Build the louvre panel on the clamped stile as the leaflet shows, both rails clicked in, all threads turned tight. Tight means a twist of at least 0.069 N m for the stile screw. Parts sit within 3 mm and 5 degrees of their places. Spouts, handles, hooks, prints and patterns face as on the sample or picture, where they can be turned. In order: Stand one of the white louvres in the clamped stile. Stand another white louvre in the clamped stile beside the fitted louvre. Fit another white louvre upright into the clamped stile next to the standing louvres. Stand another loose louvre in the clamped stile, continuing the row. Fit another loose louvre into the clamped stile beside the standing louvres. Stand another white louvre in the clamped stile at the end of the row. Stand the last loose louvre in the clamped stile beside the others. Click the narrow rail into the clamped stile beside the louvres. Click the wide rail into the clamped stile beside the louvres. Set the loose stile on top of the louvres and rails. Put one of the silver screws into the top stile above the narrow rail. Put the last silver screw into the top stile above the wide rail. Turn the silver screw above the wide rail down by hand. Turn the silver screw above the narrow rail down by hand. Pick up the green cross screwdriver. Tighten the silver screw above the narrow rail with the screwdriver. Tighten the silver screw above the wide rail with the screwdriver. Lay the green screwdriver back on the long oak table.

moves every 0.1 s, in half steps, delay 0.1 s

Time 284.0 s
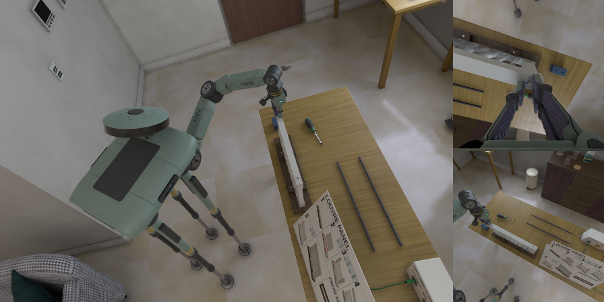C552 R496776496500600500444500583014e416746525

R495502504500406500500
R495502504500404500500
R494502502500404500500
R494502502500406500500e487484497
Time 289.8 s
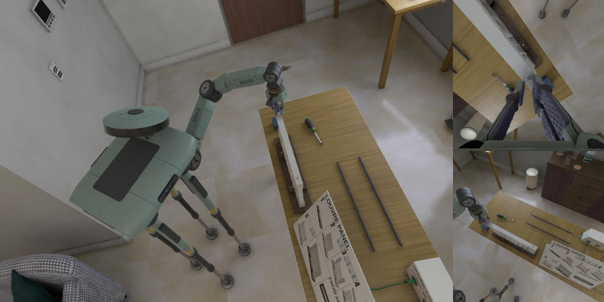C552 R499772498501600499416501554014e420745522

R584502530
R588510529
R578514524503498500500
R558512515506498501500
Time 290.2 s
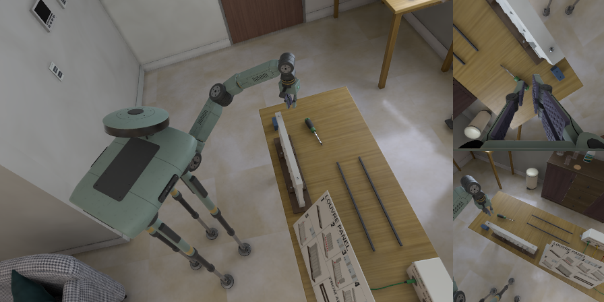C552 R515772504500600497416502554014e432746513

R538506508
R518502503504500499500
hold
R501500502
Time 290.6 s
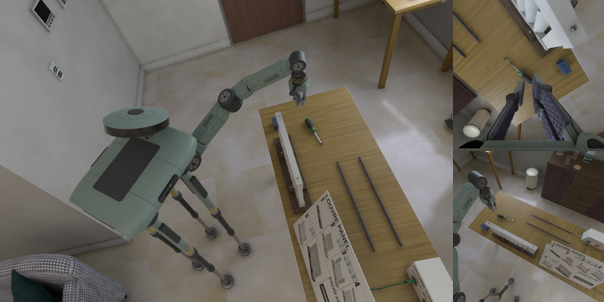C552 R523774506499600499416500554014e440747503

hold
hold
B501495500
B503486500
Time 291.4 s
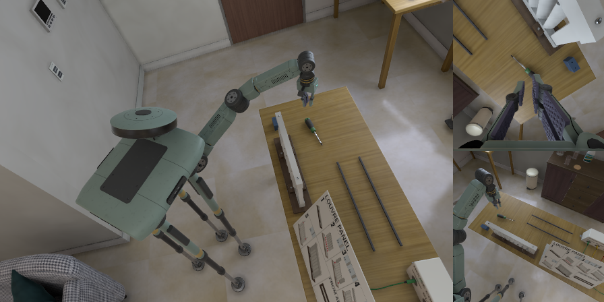C552 R534774502500600500416500554014e449747500

B505472500
B504479500
B502488500
hold
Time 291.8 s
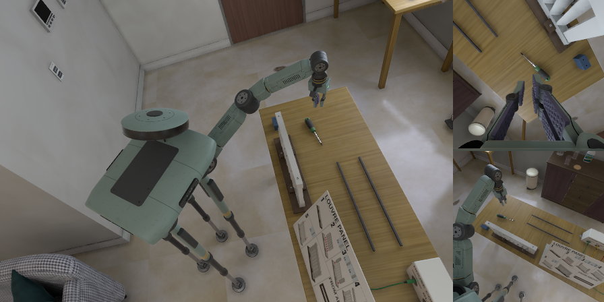C552 R545774498499600500415500553014e461747496

hold
hold
hold
hold
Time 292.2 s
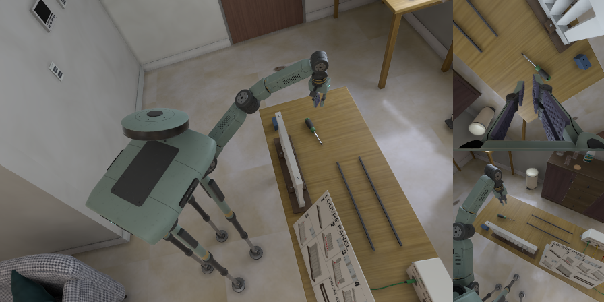C552 R545774499500600500415500553014e462747496

hold
R498504501500492500536
R498510504500482500500
R496516511499468498500
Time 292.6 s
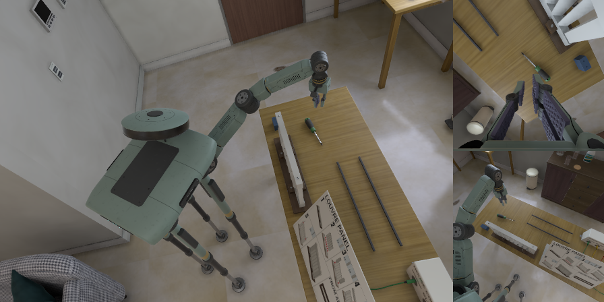C552 R545775499500600500413500550017e461747496

R494522512497456500500
R494526515497448500500
R494528515497444500500
R494528515497444500500
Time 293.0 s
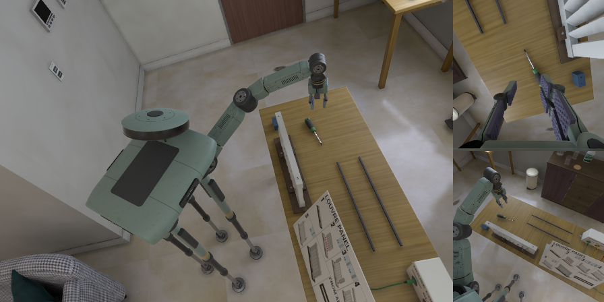C552 R544780502500600499401501517049e459749501

R493528513497444500500
R491528515498444501500
R494528515498446501500
R494528515498444501500
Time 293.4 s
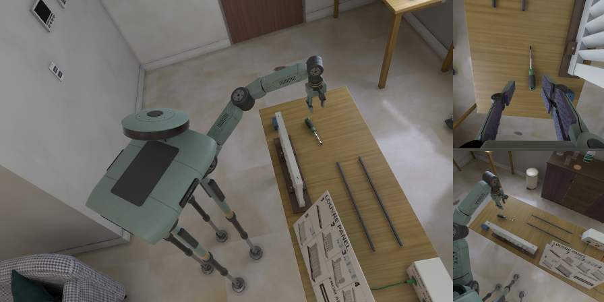C552 R542787505501600497405500470050e455752507

R493528516497444503500
R491526515497444503500
R493528513498444504500
R493528513497446505500
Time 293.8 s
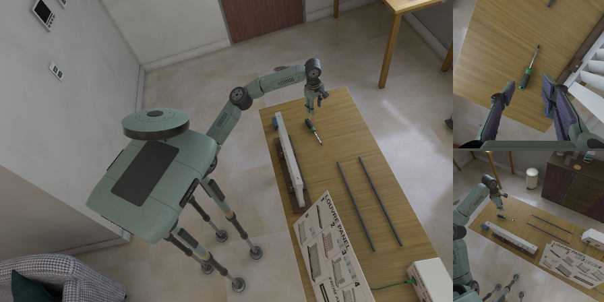C552 R540792508501600496423498436050e453754510

R493528513497446505500
R494526515497446505500
R494526515495444507500
R493526513495444507500
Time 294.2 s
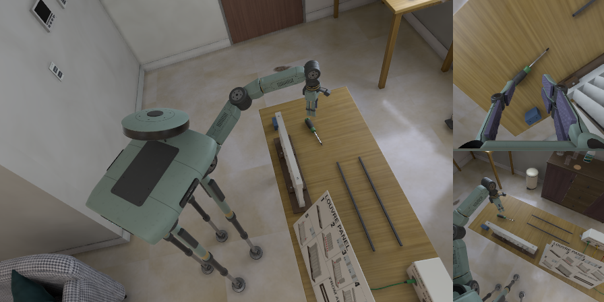C552 R539799512498600492461492408050e452757512

R493526513496444508500
R493524513496444508500
R494524512496444508500
R494522512496444508500
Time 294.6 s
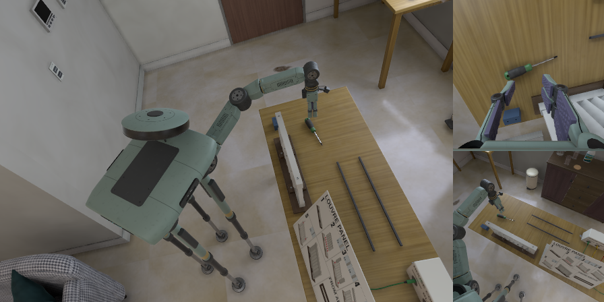C552 R537804514497599489497488401050e451759514

R494522512495446509500
R494522512493446508500
R494522512495444507500
R496520511496446508500
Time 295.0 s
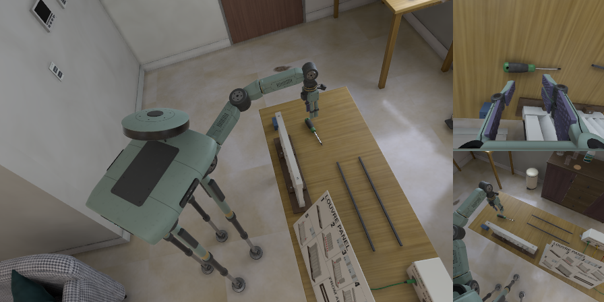C552 R536809517496598483540486409050e450761515

R498518510495446509500
R498518510495446509500
R496518511495446509500
R495518509495446509500
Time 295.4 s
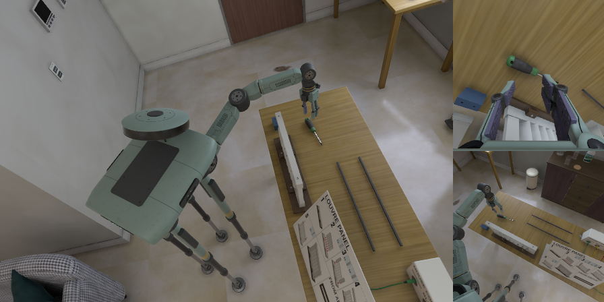C552 R536813519498598478574487434050e449763517

R498518510495446509500
R499518508496446508500
R498518507496444508500
R496516508495446509500
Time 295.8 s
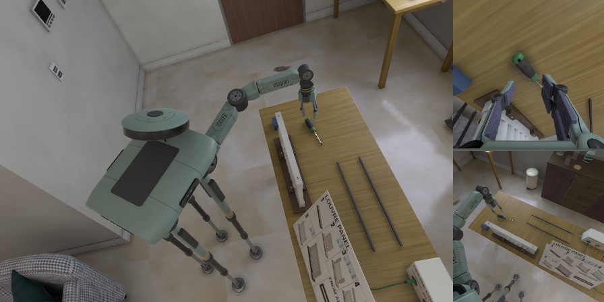C552 R535818521502597474597492476050e445765520

R498516510495446509500
R499516506495448507500
R498514504495450507500
R500510503497464505500
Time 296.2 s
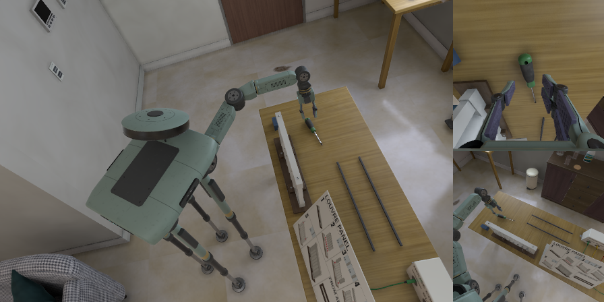C552 R534821523506596472599497511050e443765522

R500506503498478504500
R500504500500490503500
R500500500
R500500500500500500500
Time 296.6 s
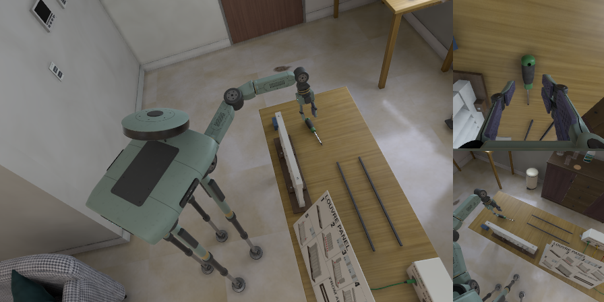C552 R534822523508596472597500526050e441765523

hold
R500500500
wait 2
R500510500
R500524500
R500544497
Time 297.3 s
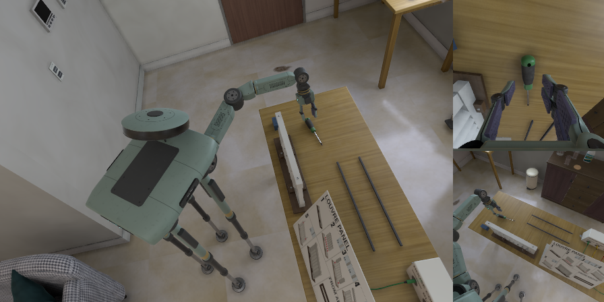C552 R534823523508596472597500526050e441766523

R500552497
R499548498
R500536500
R500526500
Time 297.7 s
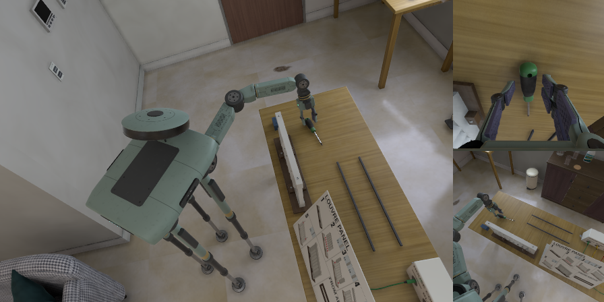C552 R534834523508596472597500526050e441770524

R500518500
hold
hold
R500500500500500500460
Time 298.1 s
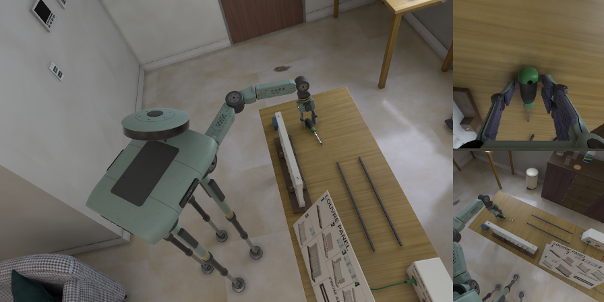C552 R534837523508596472597500526050e441772524

R500500500500500500460
R500500500500500500460
R500500500500500500460
R500500500500500500464
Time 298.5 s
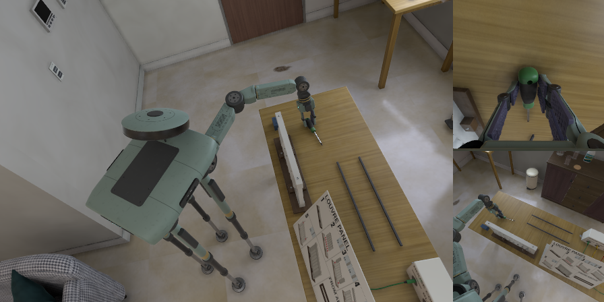C552 R534837523508596472597500526032e441772525

hold
hold
hold
hold
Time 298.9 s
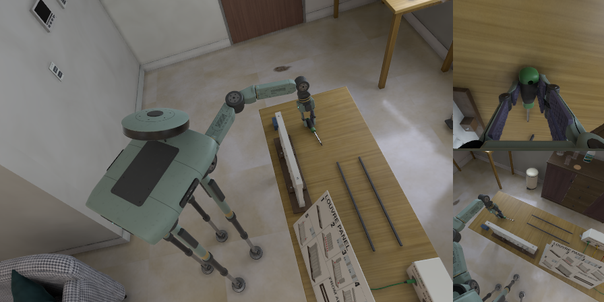C552 R534837523508596472597500526032e441772525

hold
R500486500
R499470498500502500500
R497446497506506495500
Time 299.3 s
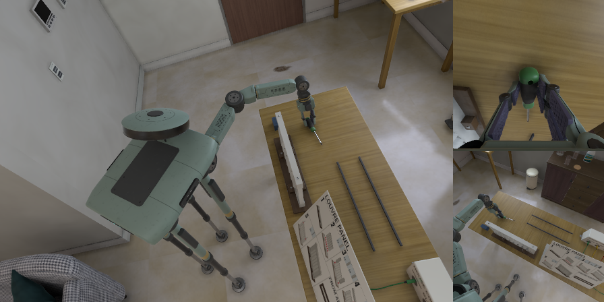C552 R534834523508596472597500525032e441771524

R495428497513512487500
R487414493522520482500
R480406488528526477500
R477402485534528475500
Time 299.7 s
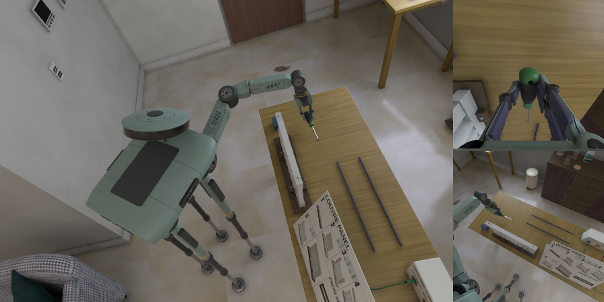C552 R532819521515597483598487513032e435762526

R478406482534528475500e435460512
R478408482535528477500e445496518
R479408484538528477500e451512519
R478406482538526477500e459504513
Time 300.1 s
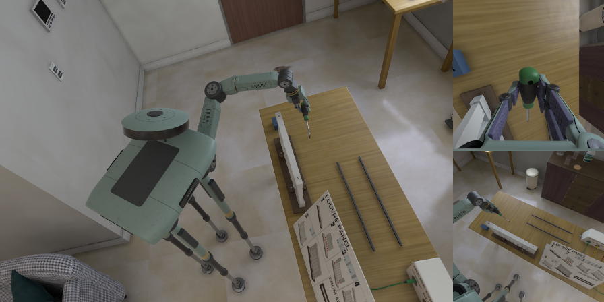C552 R527798517533594505594468485032e420752528

R478404482536524478500e463500509
R476404480538524480500e465492505
R475408479539522481500e474494503
R474406477537520483500e473484499
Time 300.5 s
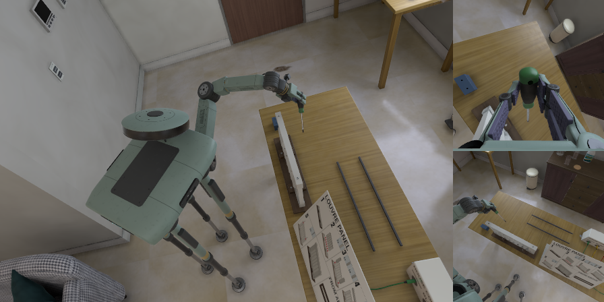C552 R521774512552581526581462455032e410752530

R472408479534518485500e479488499
R468406477536518487500e484492500
R467412475534516488500e482486497
R462416472532512489500e490490498
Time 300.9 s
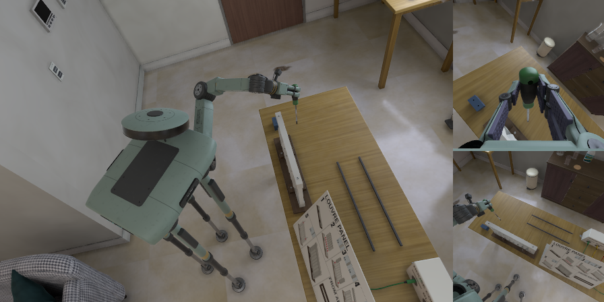C552 R514753507565566538570469435032e405749530

R455416467532512489500e486488496
R447424463532512489500e471478493
R439438462534512491500e457474491
R433460462538512493500e451486496
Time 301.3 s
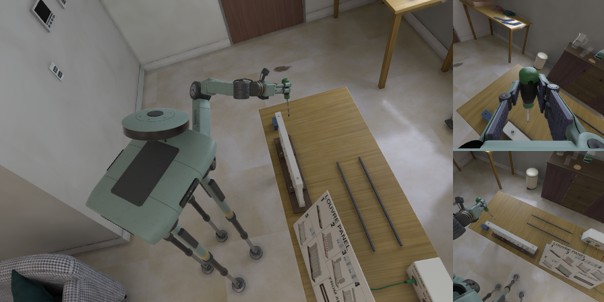C552 R504738500573551546562480424032e402746529

R437484466538512493500
R457500478529512495500
R481510489519508498500
hold
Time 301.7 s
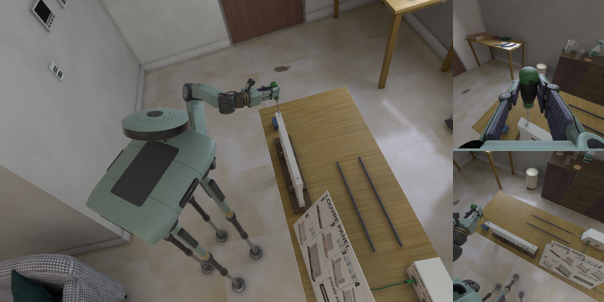C552 R493734494579535550554497416032e392745529

R500504500
hold
R500500500
hold
hold
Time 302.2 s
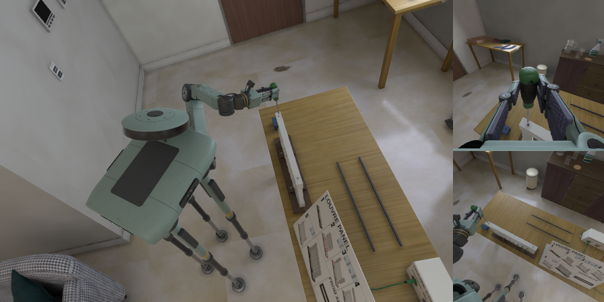C552 R493735494580534550554499416032e390746529

hold
R500502500
R499506498
R499510498
R499510498500500503500
R500510500
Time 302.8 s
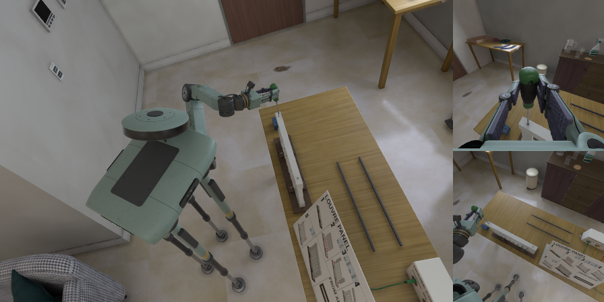C552 R492737494580534550554499416032e390746529

R502510499
R500510500
R500510500
R500500500
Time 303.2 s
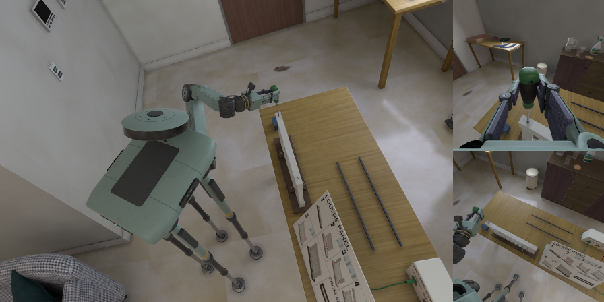C552 R492739493579535550554500416032e390747529

hold
hold
hold
hold
hold
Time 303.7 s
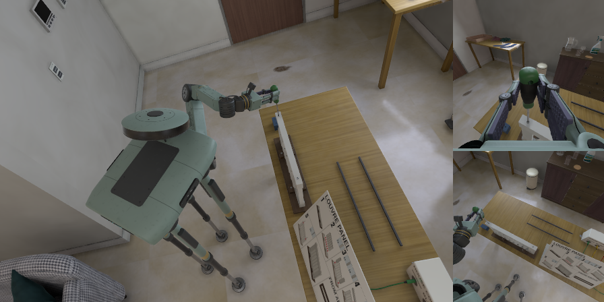C552 R492739493579535550554500416032e390747529

R500504500
R498508501500502500500
R498510501500514500500
R500510503498526501500
R501510504498530501500
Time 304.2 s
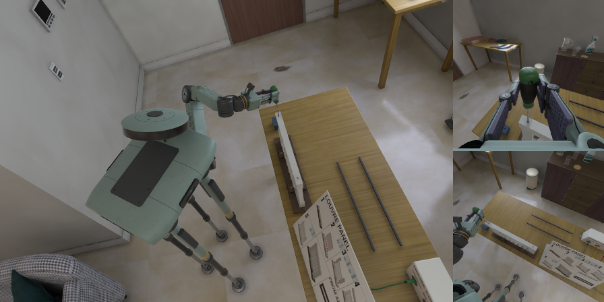C552 R492739493583534545548500412032e389750531

R501508504498532501500
R501508504500532503500
R501506504500532503500
R501506504498532501500
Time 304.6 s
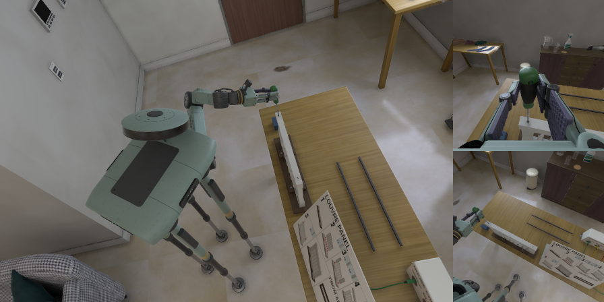C552 R492739494591535524526500403032e385765535

R501506504500532500500
R503506503501532502500
R503508503501532502500
R503508503500532500500
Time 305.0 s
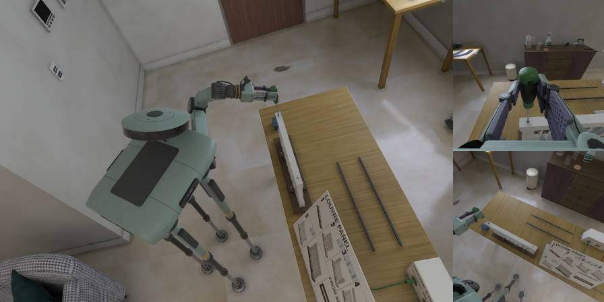C552 R492739495594535503503500400032e385778537

R503508503500532500500
R503508503501520502500
hold
R503508500501502502500
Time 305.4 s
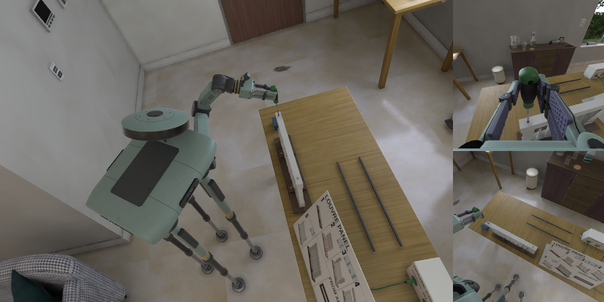C552 R492739495593534487486499401032e387787538

hold
R503508500501500502500
R502508499501488502500
R502508499501478502500
R502506499501482502500
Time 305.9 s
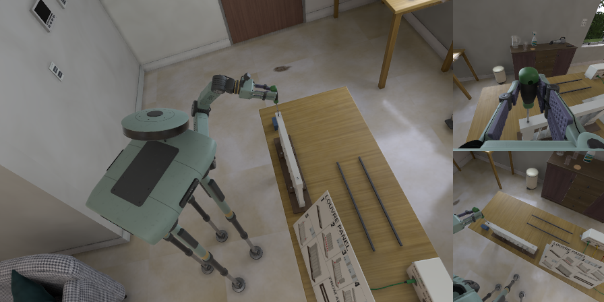C552 R492739495593534490490500401032e386785537

hold
R503500503
R501494502
R500484500e513488500
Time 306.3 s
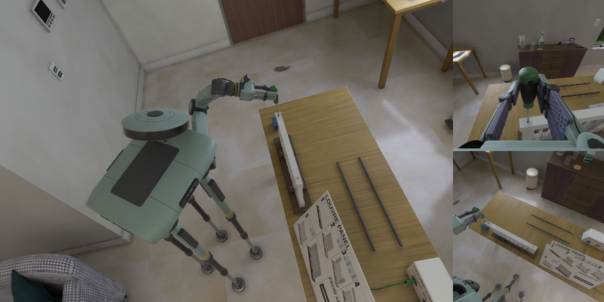C552 R492739495594535497497499400032e385781537

R500476500e513484500
R500478500
R500484500
hold
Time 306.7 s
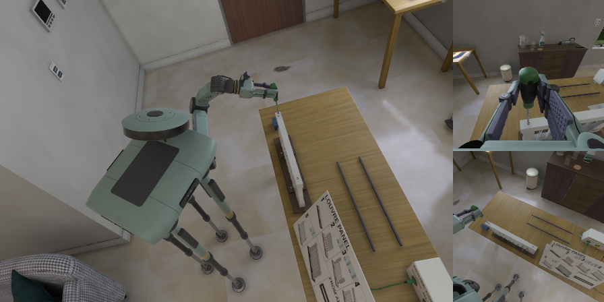C552 R492735495594535498497500400032e387778537

R500498500
hold
hold
hold
R500490500498504501500
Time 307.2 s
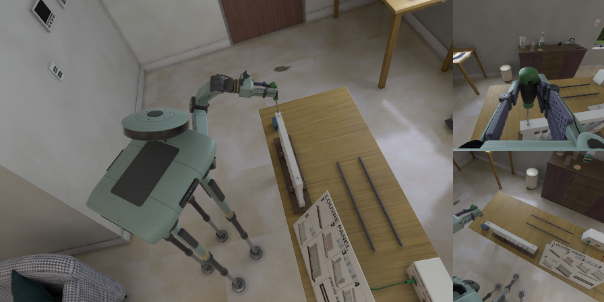C552 R492734495594535498497500400032e387778537

R500482500498508501500
R501490502500520500500
R503504503502532499500
R505510503499538498500
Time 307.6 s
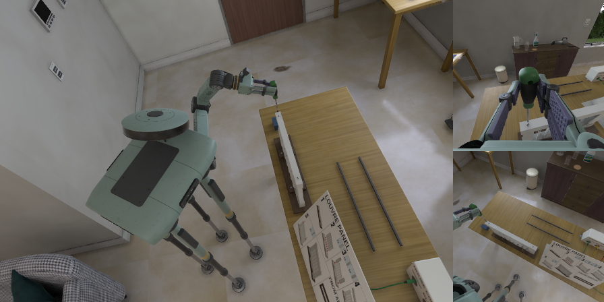C552 R492732495593536487486500401032e389778537

R504510502499538498500
R503512500500526500500
R501514502500514500500
R500510500
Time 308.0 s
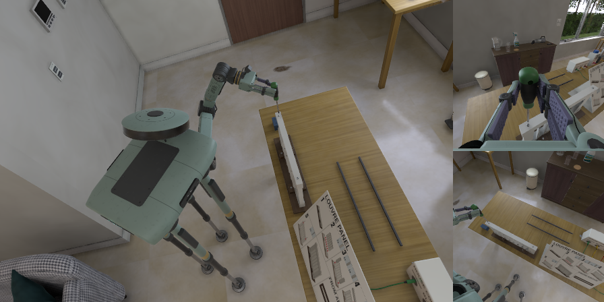C552 R493734496587535466464500407032e395789538

hold
R499500498501500502500
hold
hold
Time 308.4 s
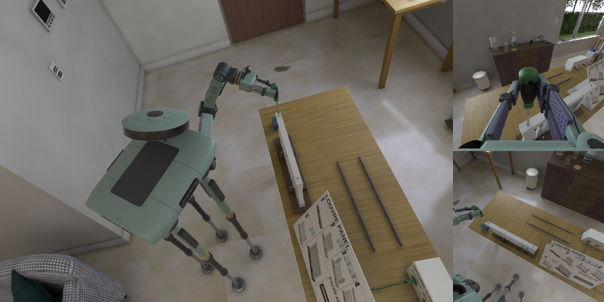C552 R493735495587535465462500407032e395790538

hold
hold
R500492500500498500500
R500488500
R500498500500498500500
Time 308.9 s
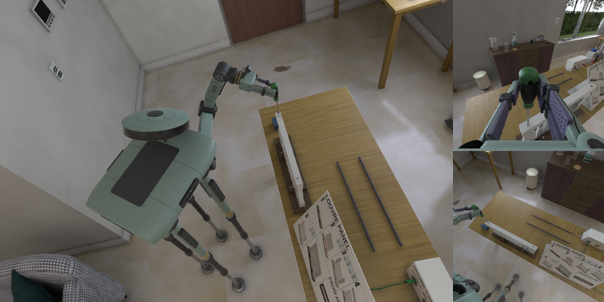C552 R493734495587536465463500407032e395789538

R500510500500498500500
hold
R500504500
hold
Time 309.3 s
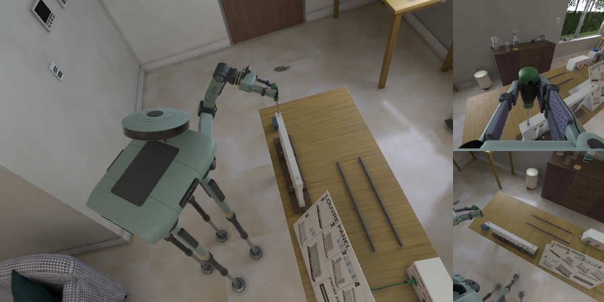C552 R493735495587536466464500407032e395789538

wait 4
R498502501
R498506501
R498508501
R498508501
